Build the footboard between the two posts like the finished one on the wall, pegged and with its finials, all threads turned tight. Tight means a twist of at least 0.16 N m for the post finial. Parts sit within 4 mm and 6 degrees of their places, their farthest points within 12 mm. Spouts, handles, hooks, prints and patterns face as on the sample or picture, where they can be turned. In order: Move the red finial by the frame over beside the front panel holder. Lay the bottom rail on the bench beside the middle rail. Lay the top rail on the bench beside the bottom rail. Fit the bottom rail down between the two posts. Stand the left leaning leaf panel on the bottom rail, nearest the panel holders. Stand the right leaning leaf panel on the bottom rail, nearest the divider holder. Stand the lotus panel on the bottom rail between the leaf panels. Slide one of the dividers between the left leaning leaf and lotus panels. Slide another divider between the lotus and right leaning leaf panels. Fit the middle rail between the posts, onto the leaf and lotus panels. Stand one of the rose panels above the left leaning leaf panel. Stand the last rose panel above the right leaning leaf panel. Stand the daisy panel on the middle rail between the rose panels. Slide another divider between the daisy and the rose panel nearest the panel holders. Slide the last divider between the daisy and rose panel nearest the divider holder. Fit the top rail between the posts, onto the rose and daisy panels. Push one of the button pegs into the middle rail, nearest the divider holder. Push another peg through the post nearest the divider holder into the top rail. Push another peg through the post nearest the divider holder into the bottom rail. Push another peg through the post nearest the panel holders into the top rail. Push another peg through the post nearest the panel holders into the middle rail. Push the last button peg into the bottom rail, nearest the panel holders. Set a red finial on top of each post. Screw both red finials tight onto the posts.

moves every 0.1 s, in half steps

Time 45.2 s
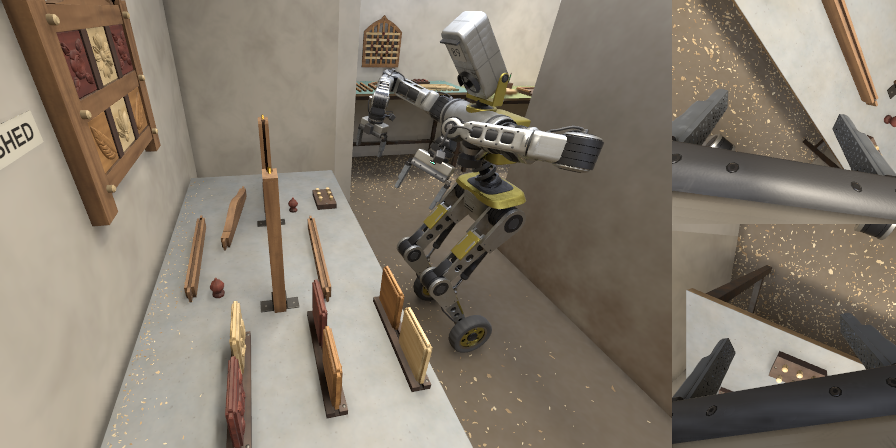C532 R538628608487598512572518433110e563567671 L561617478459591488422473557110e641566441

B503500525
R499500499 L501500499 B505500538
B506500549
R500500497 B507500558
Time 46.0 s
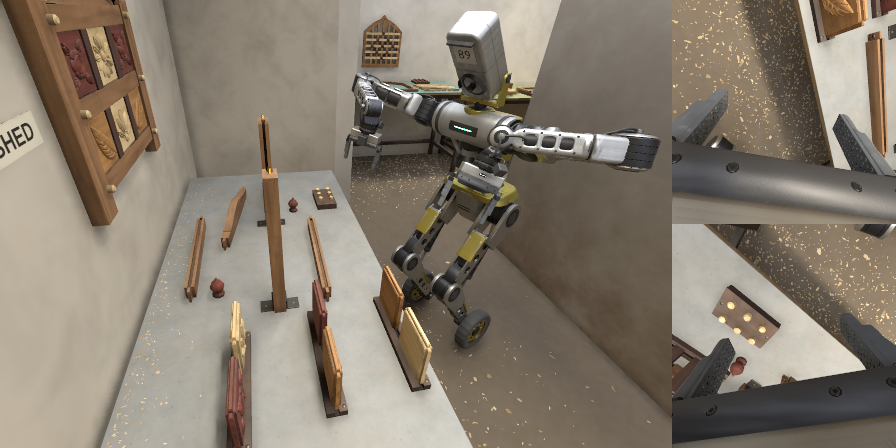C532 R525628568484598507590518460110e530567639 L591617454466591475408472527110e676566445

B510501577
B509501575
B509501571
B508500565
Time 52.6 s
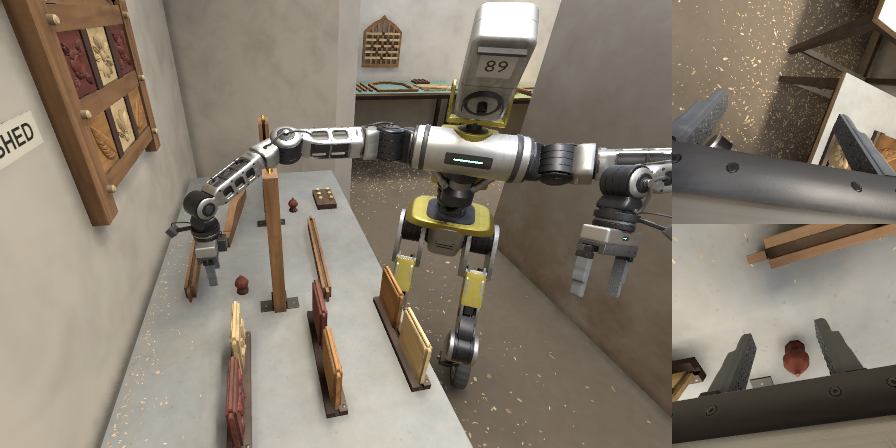C532 R422657431500600500478500598062e467581483 L628613373487591460409473468110e703562418

hold
R503498500
R516492501500494503500
R530488506500486503500
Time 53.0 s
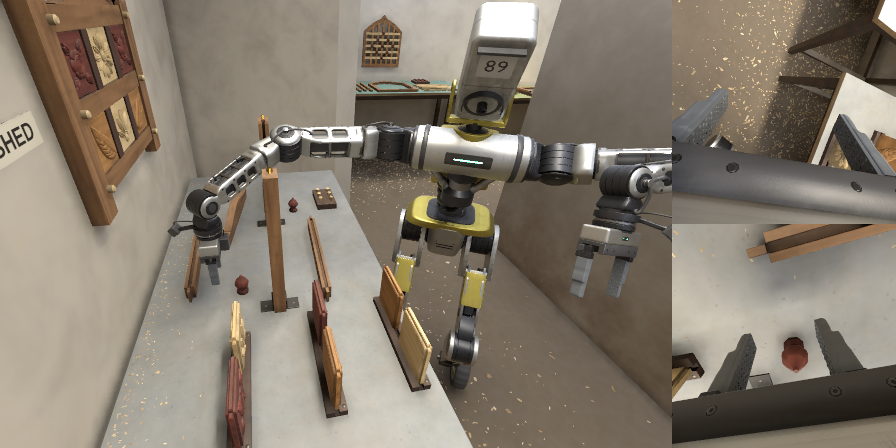C532 R424655432499600500475500597062e467581485 L628613373487591460409473468110e703562418

R552492512501476501500
R566500516501468499500
R560506517500472497500
R542510513500480497500
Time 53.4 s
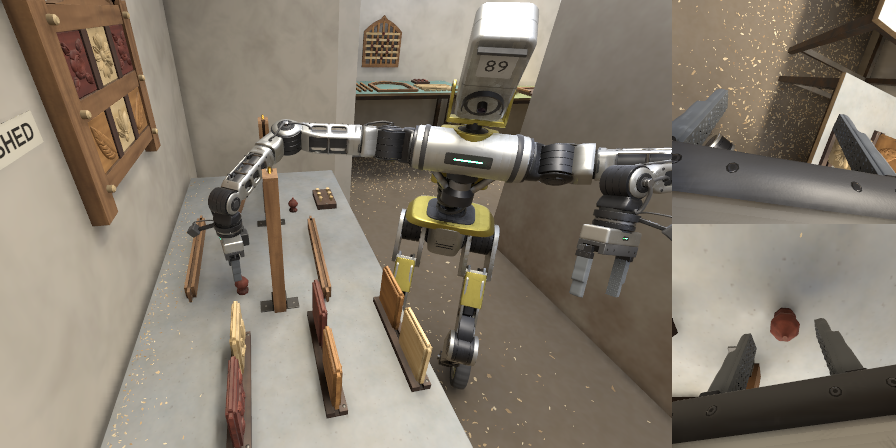C532 R436656435499600500457500590062e466580496 L628613373487591460409473468110e703562418

R520508507
R506504503499496499500
hold
hold
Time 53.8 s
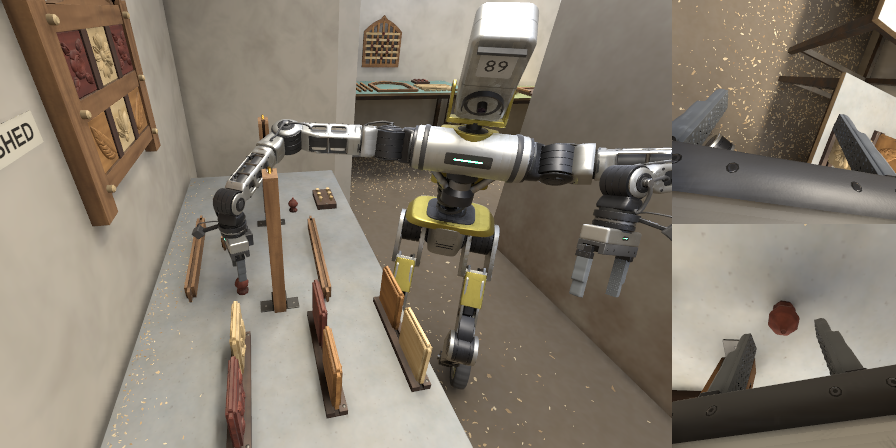C532 R437656435500600499454501589062e466580499 L628613373487591460409473468110e703562418

R500514500
R501532499
R503552500
R501562501
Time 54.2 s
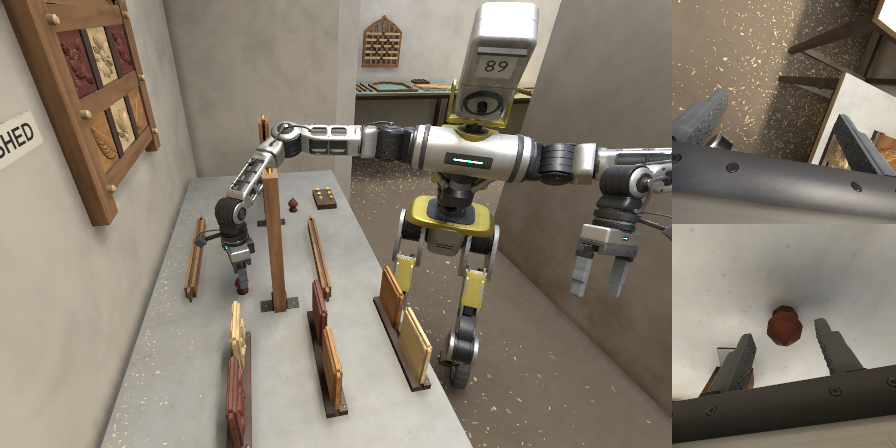C532 R438664435500600500454500589062e466581496 L628613373487591460409473468110e703562418

R500554500
R500538500
R500518500
hold
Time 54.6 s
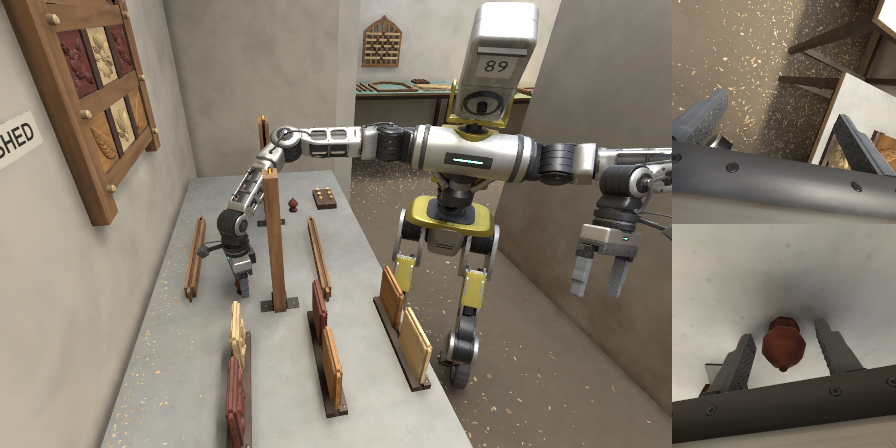C532 R438671435500600499454501589062e466584493 L628613373487591460409473468110e703562418

hold
R500500500500500500460
R500500500500500500460
R500500500500500500460
R500500500500500500462
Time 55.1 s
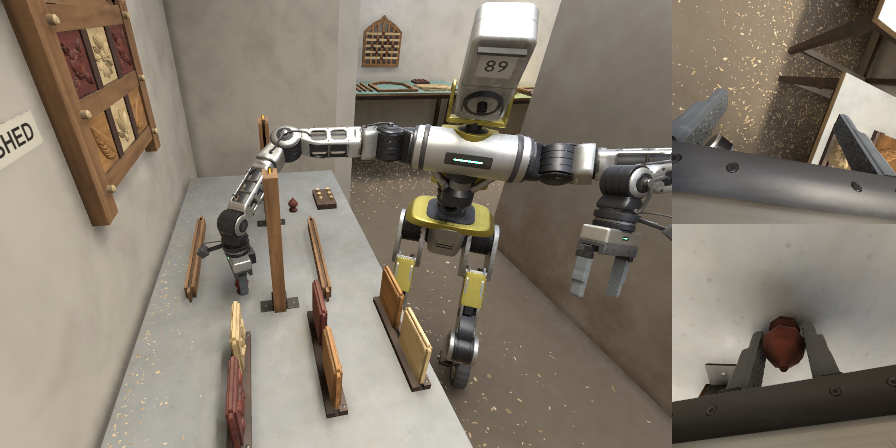C532 R438671435500600499454501589037e466584493 L628613373487591460409473468110e703562418

hold
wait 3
R500480500
R500460500
R500442500
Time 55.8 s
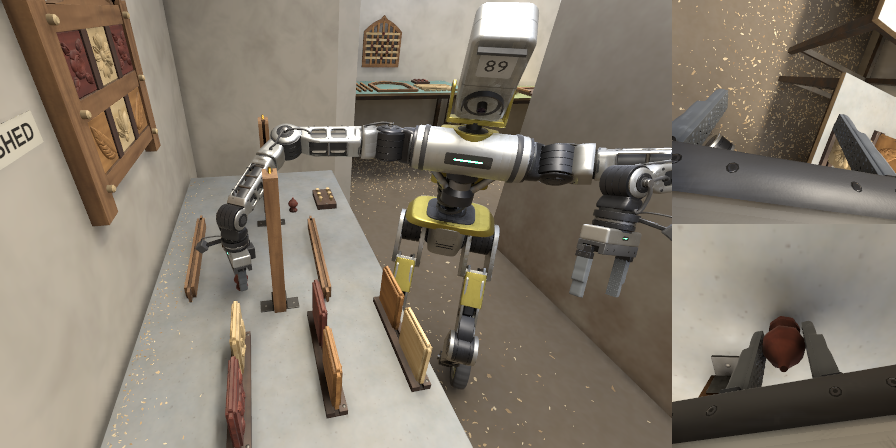C532 R438667435500600499454501589037e466583495 L628613373487591460409473468110e703562418

R500434497
R499432486500506500500
R500432470497512500500
R503422449492520500500
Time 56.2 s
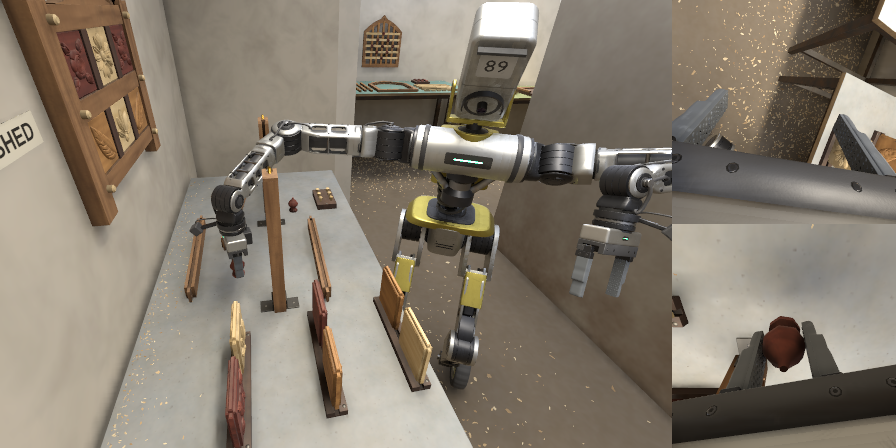C532 R438651431500600497459502591037e466580497 L628613373487591460409473468110e703562418

R504410430486526501500
R503404419486530501500e504472460
R503404416484530499500e505468450
R504404415486532498500e510468447
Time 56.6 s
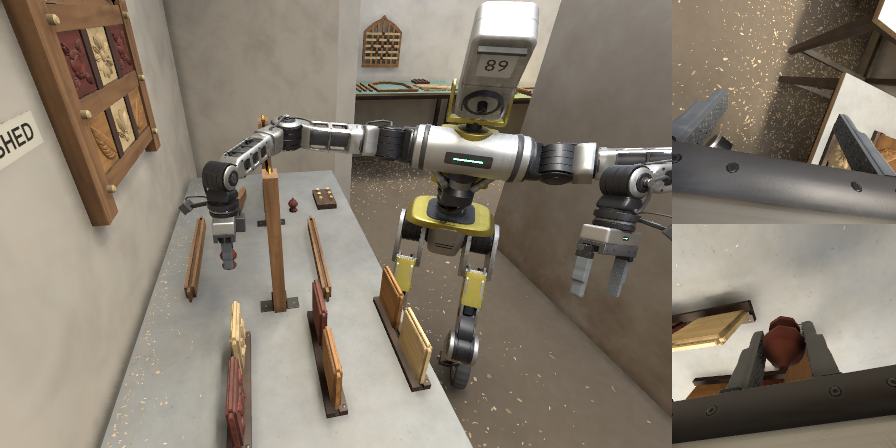C532 R438630414498599487481513597037e467575489 L628613373487591460409473468110e703562418

R506406416484532497500e513466444
R513408414484534497500
R520412413486536498500
R539424412488540495500
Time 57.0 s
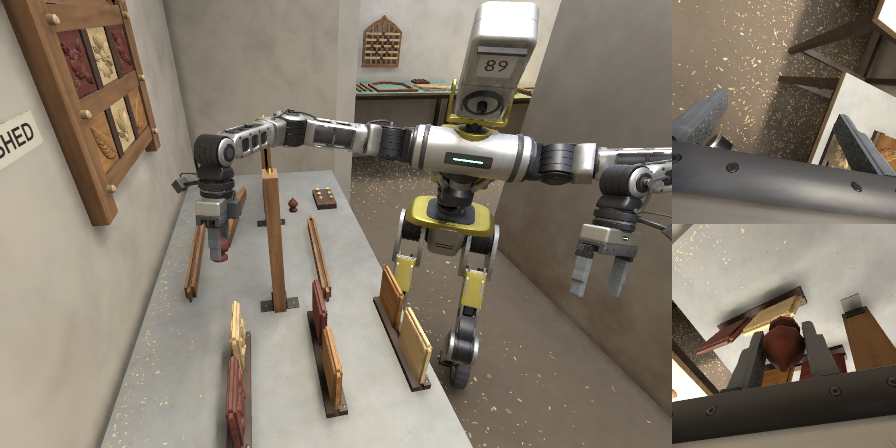C532 R442611395496597477507523597037e470567476 L628613373487591460409473468110e703562418

R556438414490544493500
R580460424495544493500e530470443
R596484436501544493500e530476452
R608510452505542494500e526484459
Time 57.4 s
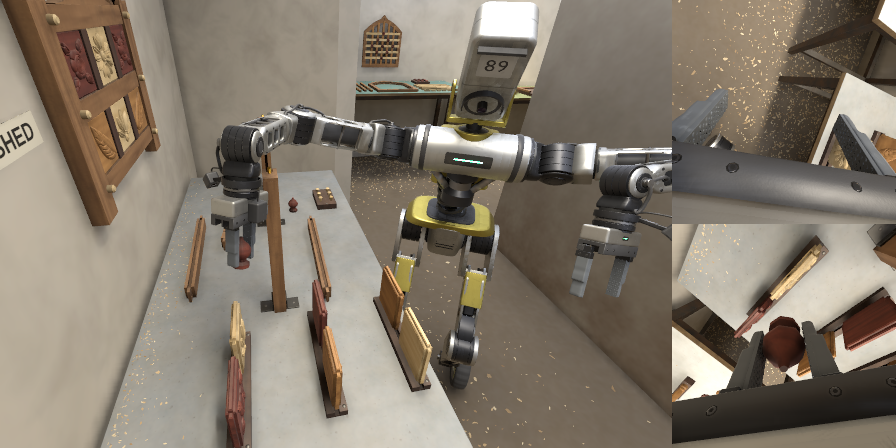C532 R460604380493597477539524589037e477562464 L628613373487591460409473468110e703562418

R612530466510538495500e525492463
R612542477510536495500e524496462
R612550480510536495500e528500458
R608556482510540495500e533504452
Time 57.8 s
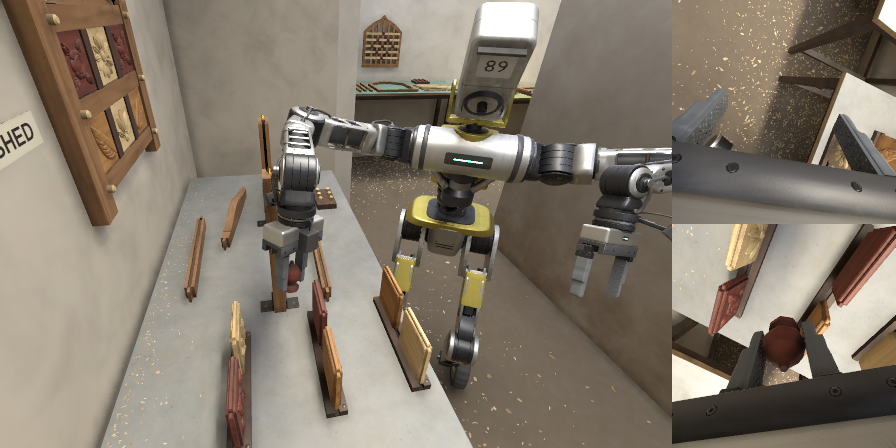C532 R484613374491599486562517577037e482560455 L628613373487591460409473468110e703562418

R607560480510542495500
R604566481508546494500
R599570479505550491500
R592578478504556490500e545530447
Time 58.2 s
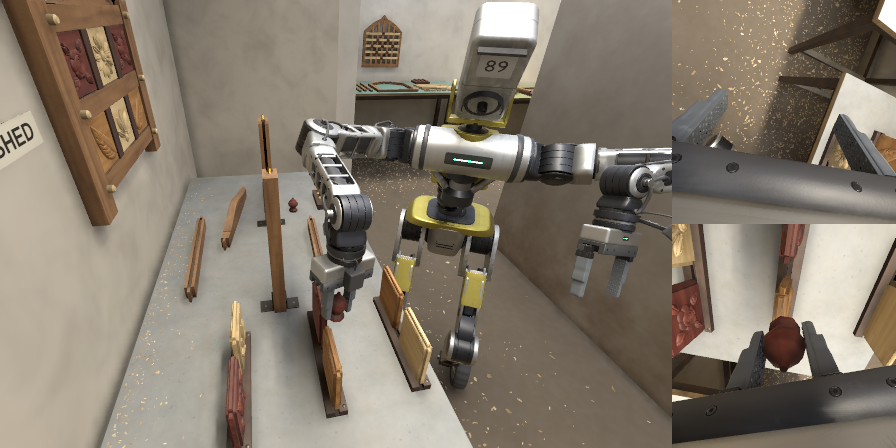C532 R504626371491599494583510555037e491564444 L628613373487591460409473468110e703562418

R587586476502560491500e548538449
R580594478502560491500e549548452
R573600479501558490500e546552461
R559604483501550490500e545556465
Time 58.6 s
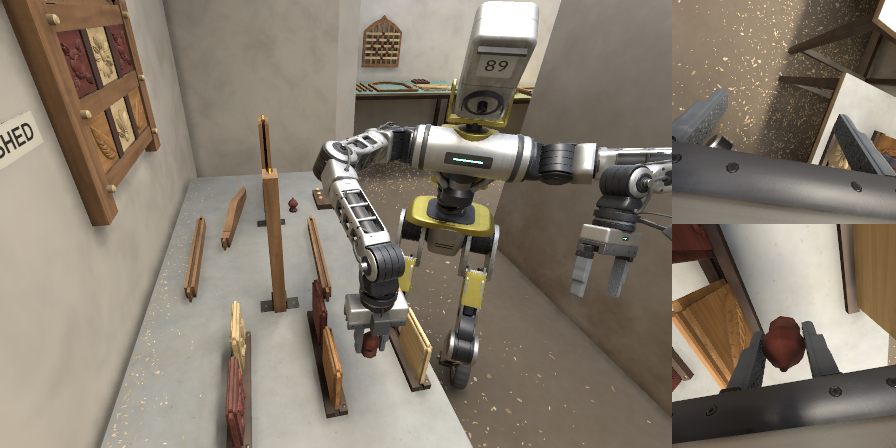C532 R523649365498600499599502510037e501574433 L628613373487591460409473468110e703562418

R545606486501540493500
R526596492501524496500
R511580497
R501556499
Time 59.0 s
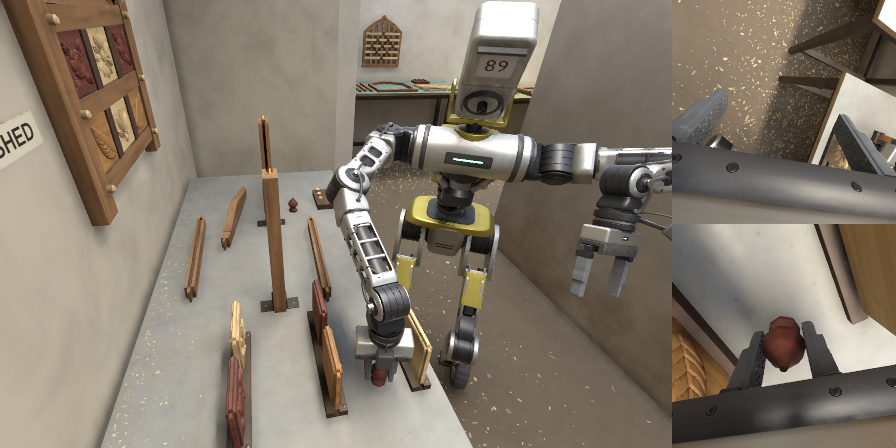C532 R528668364500600501600500496037e509587429 L628613373487591460409473468110e703562418

R500536500499500501500
R500518500
hold
hold
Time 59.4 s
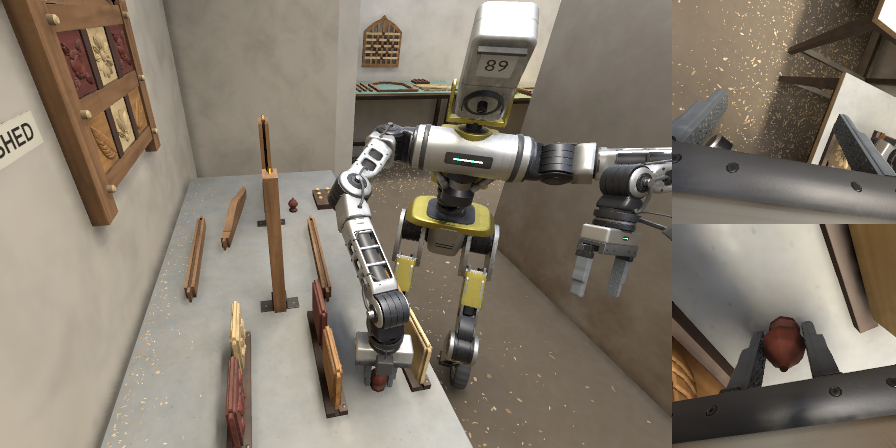C532 R528671364500600500600500495037e510590429 L628613373487591460409473468110e703562418

R497502500500500500525 L486510512507502507500
R497498500 L473520527515506513500
R497484500 L454532548525510523500
R500462500 L438540565536512532500
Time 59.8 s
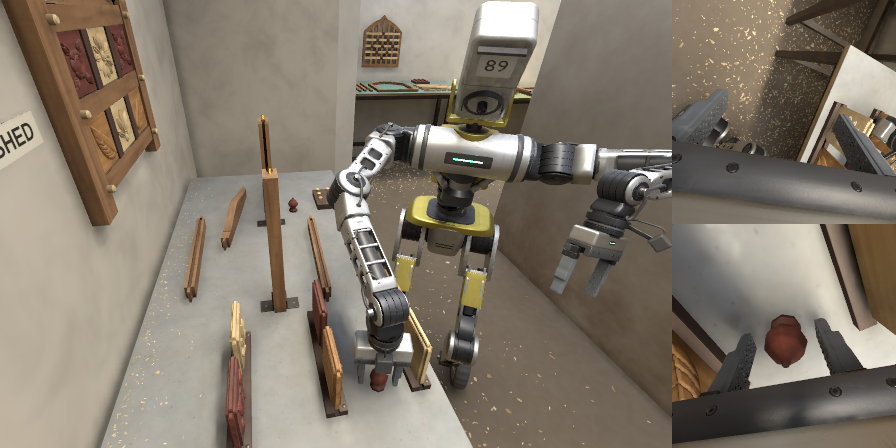C532 R527669364500600500600500495062e510589429 L620619381474593474412466468110e704564418

R500440500 L426544579543514539500
R500432500500500500484e487454502 L421544585545514543500
R499442501 L418542591546512544500
R499460507501500499500 L420536595549510544500e491524481
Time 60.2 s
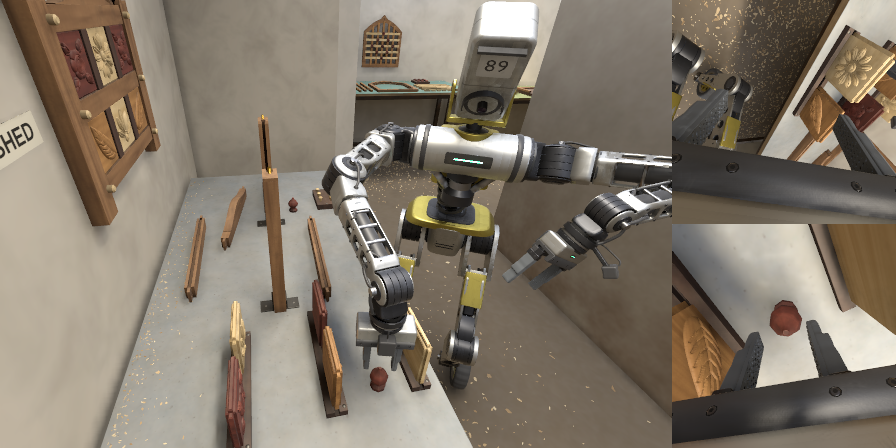C532 R527657364500600500600500495046e507581430 L604628399445583508421451462110e703570415

R494476527 L420528598549508544500
R485482549 L420522598550506543500
R477482576501500499500 L423516600552506541500
R471480598e421462563 L427510599552504538500
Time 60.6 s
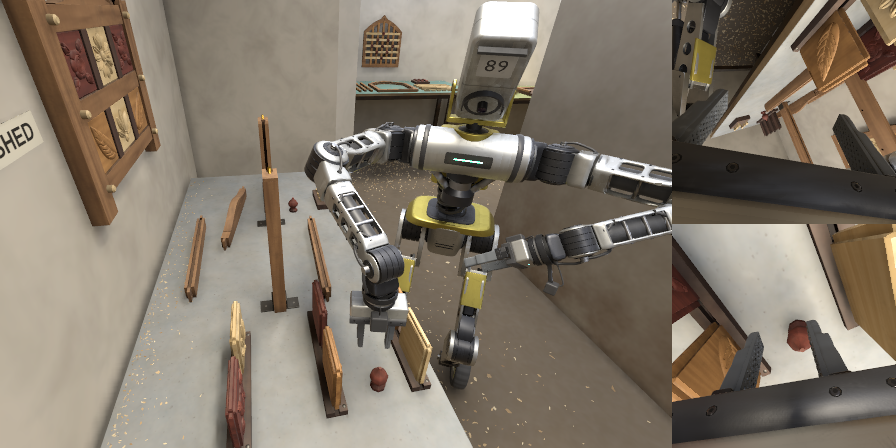C532 R524652377501600500600499495046e496575437 L587632420425554537435447446110e698578409

R469480609503500497500e422464575 L435504595551502533500
R468478614e426468584 L445498585547502526500
R466478618503498497500e430474596 L459496563536502519500
R466478618503498497500e437482599 L474494541523502513500
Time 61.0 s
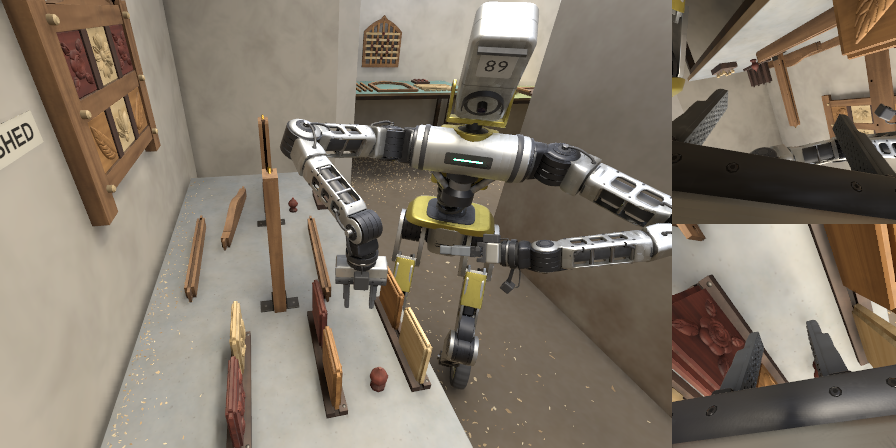C532 R517647401502600501600498496046e480568455 L577632436418527550443456431110e691594404

R465480616e444492603 L487496520510500507500e493534505
R461482615504500498500e450504612
R452484613e458514621
R445488609504498501500e465534628
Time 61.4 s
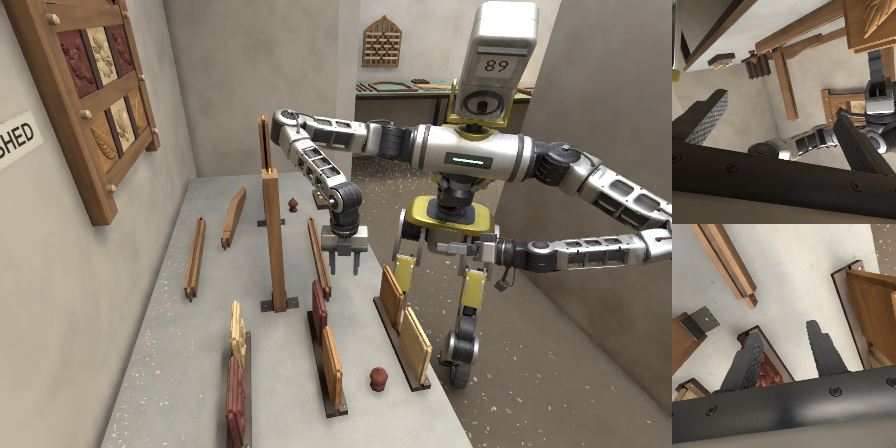C532 R508644425503600502600497496046e469568479 L576631438418525551444456430110e690599405

R433490604506496503500
R423494597504496504500
R412498588505496507500
R404502583506494508500
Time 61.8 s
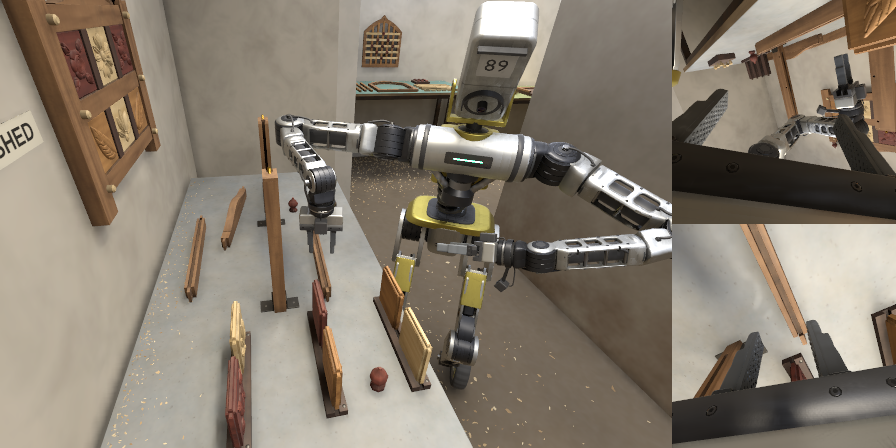C532 R491642445500600504600500499046e467579508 L576631438418525551444456430110e690599405

R398506575508494510500
R392510566506494511500
R384514557506492511500e524532560
R379516550506492514500e521528543
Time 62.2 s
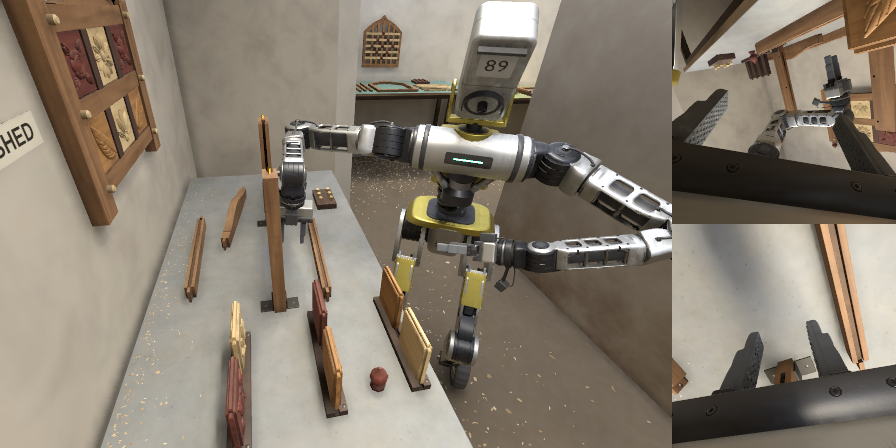C532 R469645459493599508600507505046e472587525 L576631438418525551444456430110e690599405

R377518540508492515500e511516521
R376520533508492515500
R374522529508492515500
R374522526508492515500
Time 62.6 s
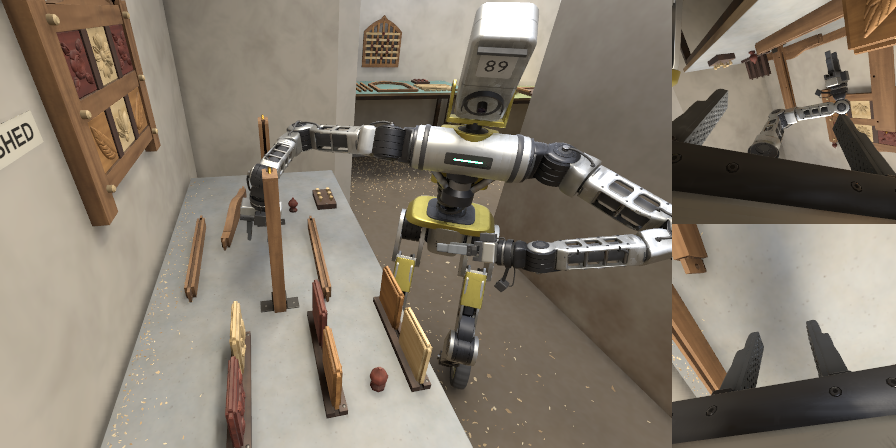C532 R443649466483598512598516511046e474589528 L576631438418525551444456430110e690599405

R372522525508492515500
R374522523505492515500
R374522523507492517500
R375522525508492515500
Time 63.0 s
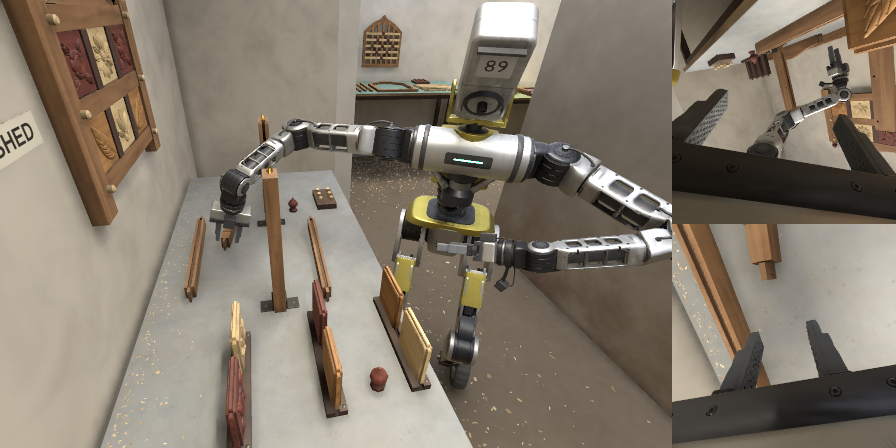C532 R417654470472595515595525517046e471586523 L576631438418525551444456430110e690599405

R382520523508492515500
R393518520506492514500
R420514514505494510500
R447508508505496507500
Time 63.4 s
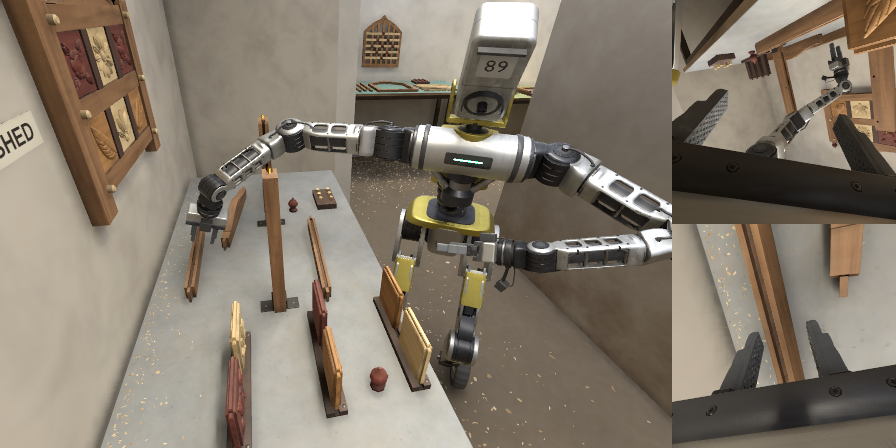C532 R398658474465592517592531522046e468583512 L576631438418525551444456430110e690599405

R472504504
R490502502500500503500
hold
hold
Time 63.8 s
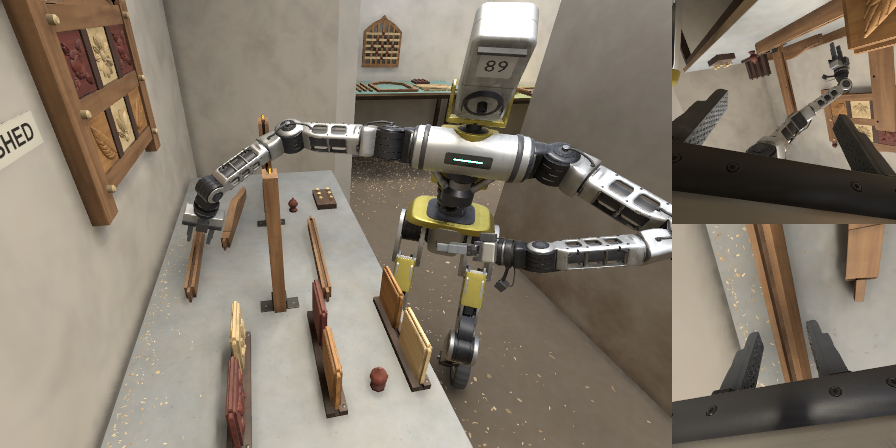C532 R396658475463591518592533523046e467583509 L576631438418525551444456430110e690599405

R496510499
R491524498
R486538498
R483544495
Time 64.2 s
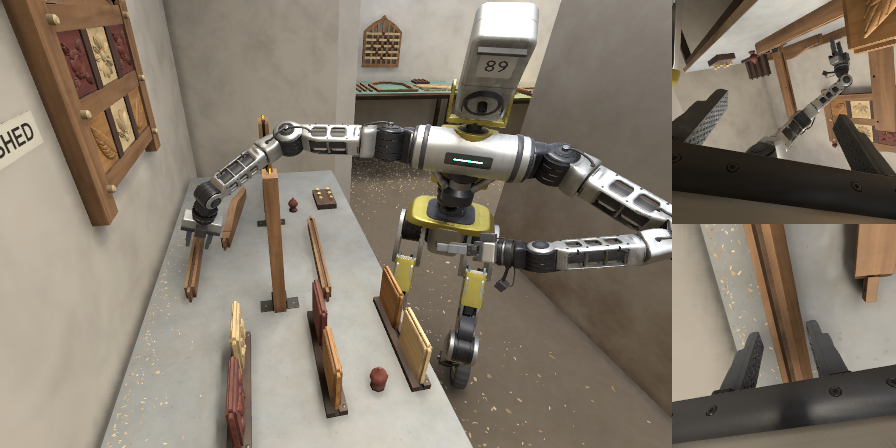C532 R393664474463591518592533523046e467583505 L576631438418525551444456430110e690599405

R487540496
R491530498
R496514499
R499504499
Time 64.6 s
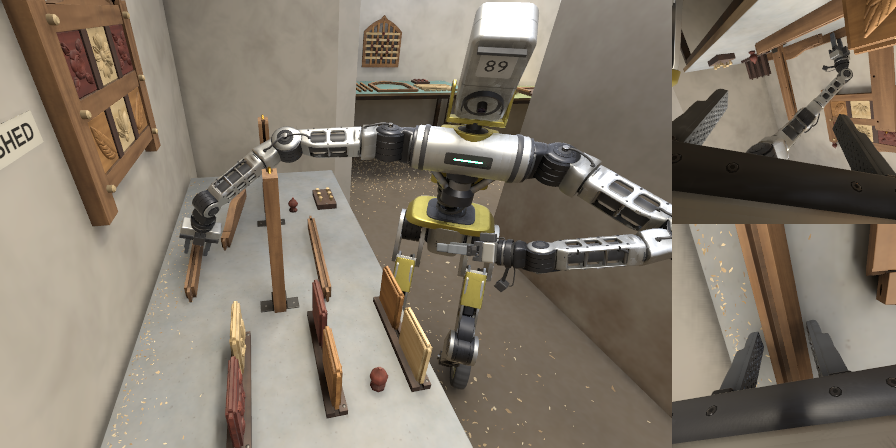C532 R392669474463591518592533523046e466586498 L576631438418525551444456430110e690599405

hold
R500500500500500500460
R500500500500500500460
R500500500500500500466
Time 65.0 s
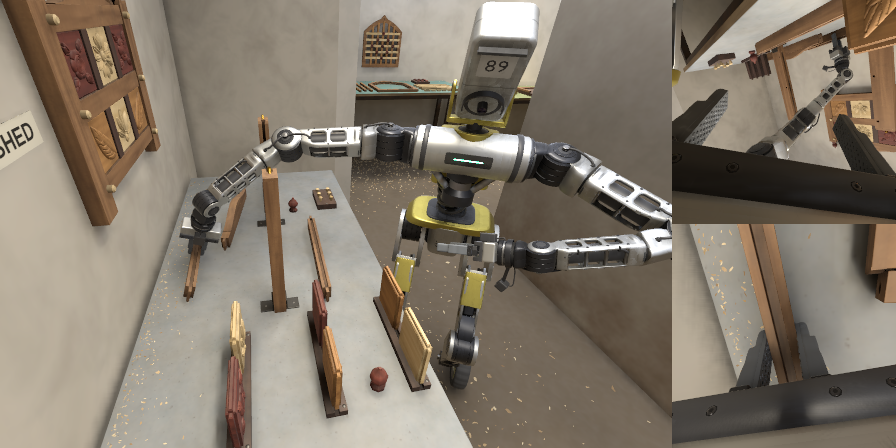C532 R392669473463591517592533523026e466586498 L576631438418525551444456430110e690599405

hold
hold
hold
R499484501
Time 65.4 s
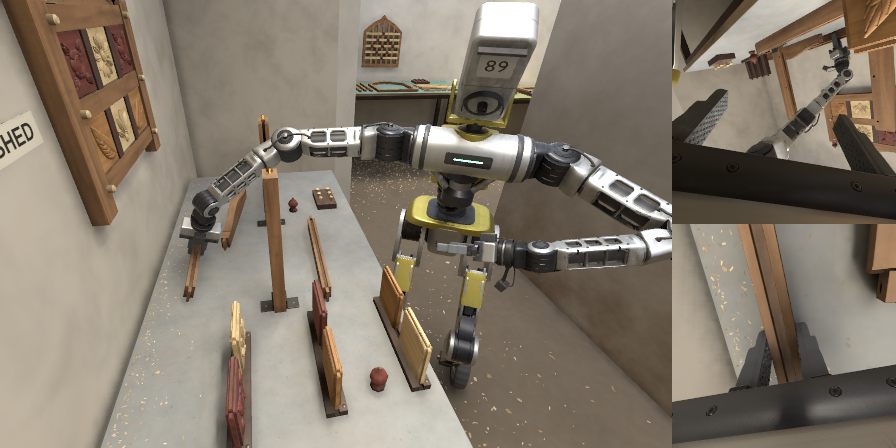C532 R392669473463591517592533523026e466586498 L576631438418525551444456430110e690599405

R500468503
R503460500
R509460502503496500500
R524460506508488497500
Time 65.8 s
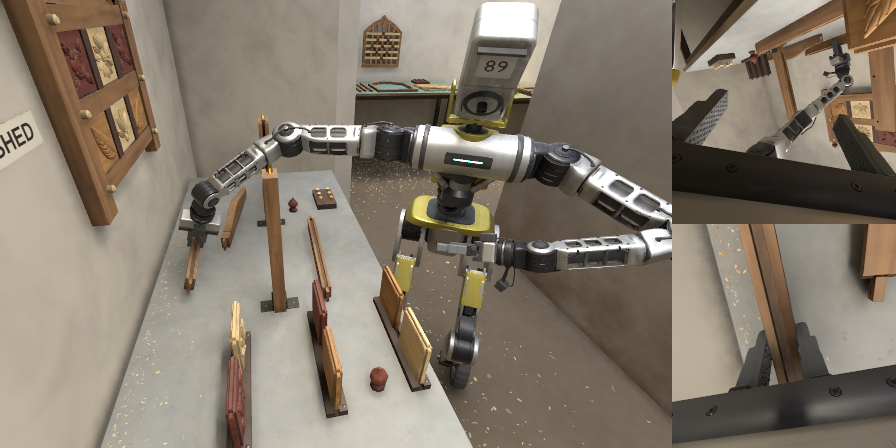C532 R393661474463591518591532526026e466583503 L576631438418525551444456430110e690599405

R546456512515478492500
R569446516522468488500
R583436521528462484500
R592430521527462482500
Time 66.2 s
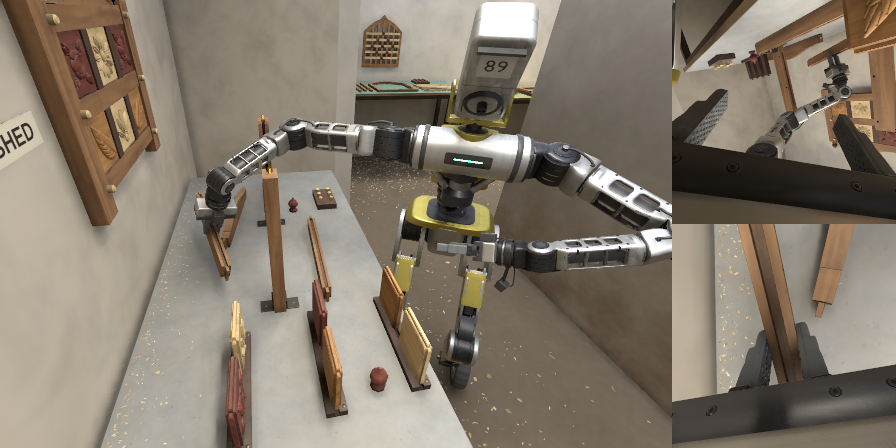C532 R408649478466591525584517552026e469584518 L576631438418525551444456430110e690599405

R597430518526464477500
R601432510518470474500
R605436500511480470500
R610440489504492463500
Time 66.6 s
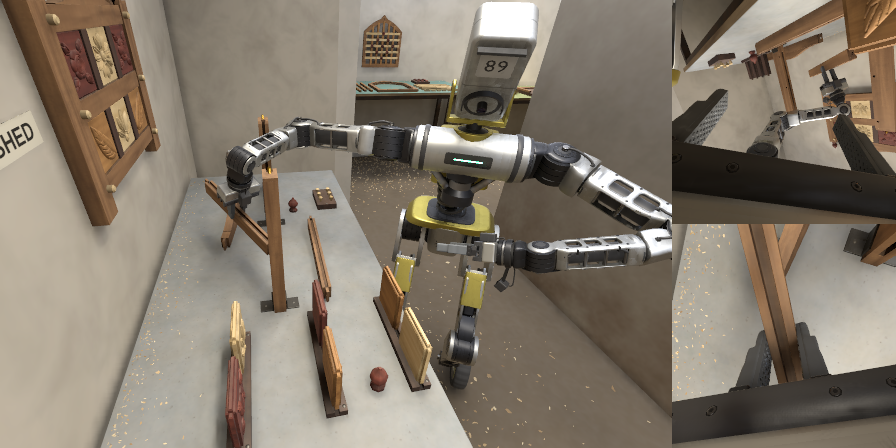C532 R427636480476592530574498567026e473586527 L576631438418525551444456430110e690599405

R612444477498502460500
R608450470494510459500
R602458465492516461500e491486486
R599464465491522465500e492478490
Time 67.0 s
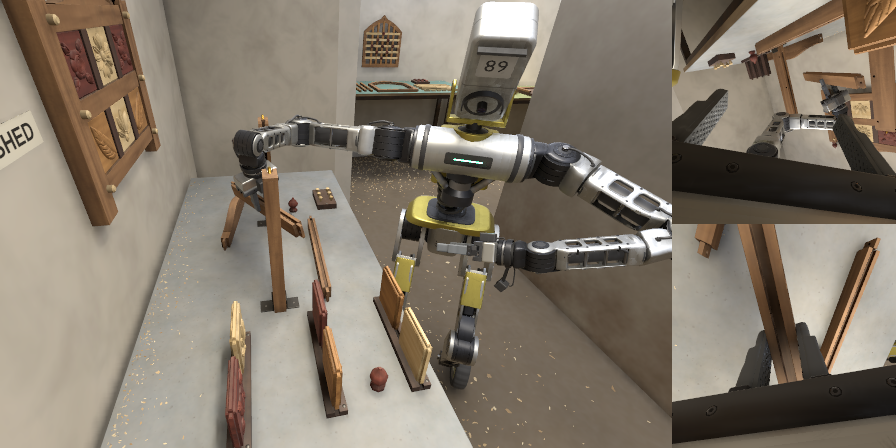C532 R449625474504596526575480563026e472585526 L576631438418525551444456430110e690599405

R599470468493526469500e498480496 Le500500500
R585478477496524478500
R563488487499518486500
R535494494501512493500
